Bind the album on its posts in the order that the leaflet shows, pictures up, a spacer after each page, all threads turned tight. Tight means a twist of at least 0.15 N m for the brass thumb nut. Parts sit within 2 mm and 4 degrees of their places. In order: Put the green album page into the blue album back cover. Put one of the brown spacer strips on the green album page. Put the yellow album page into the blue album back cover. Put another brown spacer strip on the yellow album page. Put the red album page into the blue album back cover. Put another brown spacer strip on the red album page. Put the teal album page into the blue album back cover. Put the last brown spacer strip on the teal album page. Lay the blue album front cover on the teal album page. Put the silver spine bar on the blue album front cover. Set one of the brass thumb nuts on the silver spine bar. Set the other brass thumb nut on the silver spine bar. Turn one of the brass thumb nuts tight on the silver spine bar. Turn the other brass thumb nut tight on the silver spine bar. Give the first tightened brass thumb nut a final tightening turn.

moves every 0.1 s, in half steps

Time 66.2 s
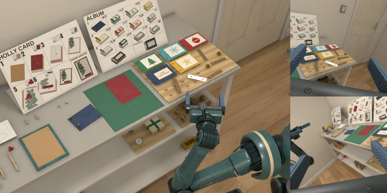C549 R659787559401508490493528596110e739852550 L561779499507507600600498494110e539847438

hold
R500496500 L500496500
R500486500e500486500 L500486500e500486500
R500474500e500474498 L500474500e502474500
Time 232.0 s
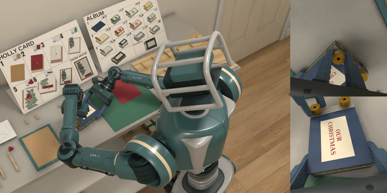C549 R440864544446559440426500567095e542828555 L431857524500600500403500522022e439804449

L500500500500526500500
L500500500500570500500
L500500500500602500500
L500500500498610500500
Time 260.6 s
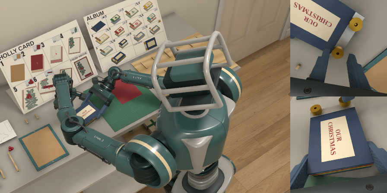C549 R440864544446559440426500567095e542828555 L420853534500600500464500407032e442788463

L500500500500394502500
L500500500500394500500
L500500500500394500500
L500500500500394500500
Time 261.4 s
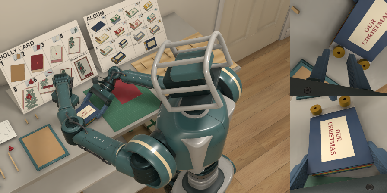C549 R440864544446559440426500567095e542828555 L420853534500600500590500457032e442789463

L500502500500394500500
L500502500500394500500
L500500500500394500500
L500500498500394502500
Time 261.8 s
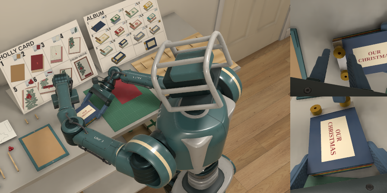C549 R440864544446559440426500567095e542828555 L420853534500600500590500543032e442789463

L500500498500394502500
L500500500500392500500
L500500502500392500500
L502500502500394500500
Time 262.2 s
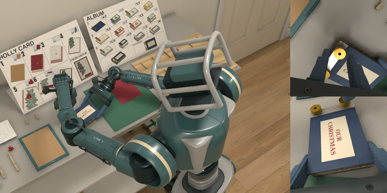C549 R440864544446559440426500567095e542828555 L420853534500600500532500595032e442789463

L502500500500394500500e502510498
L500500498500394500500
L500500500500392500500
L500500500500392500500
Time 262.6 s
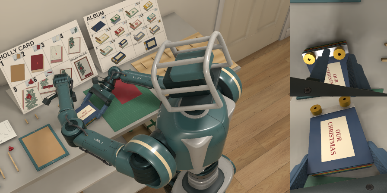C549 R440864544446559440426500567095e542828555 L420853534500600500464500593032e443791462

L500500500500394500500
L500500500500394500500
L500500500500394500500
L500500500500416500500
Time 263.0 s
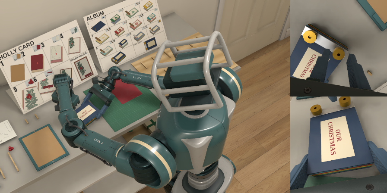C549 R440864544446559440426500567095e542828555 L420853534500600500405500532032e443792462

L500500500500458500500
hold
hold
L500504500500496500500
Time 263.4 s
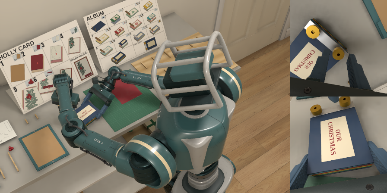C549 R440864544446559440426500567095e542828555 L420853534500600500402500522032e443792463

L500508500500488500500
L500514502500480500500
L500518502500476500500
L502516502500480500500
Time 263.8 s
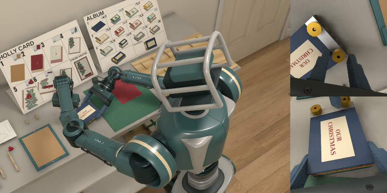C549 R440864544446559440426500567095e542828555 L420856534500600500400500507032e444793463

L502510500500486500500
L500506500
hold
hold
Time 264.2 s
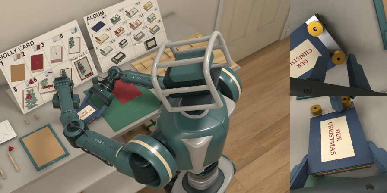C549 R440864544446559440426500567095e542828555 L420857534500600500400500503032e444794463

L500498502500500500478
hold
hold
hold
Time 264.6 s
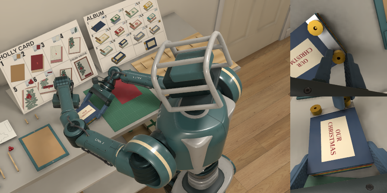C549 R440864544446559440426500567095e542828555 L420857535500600500400500503022e444794464

L500500500500508500500
L500500500500546500500
L500500500500588500500
L500500500500608500500
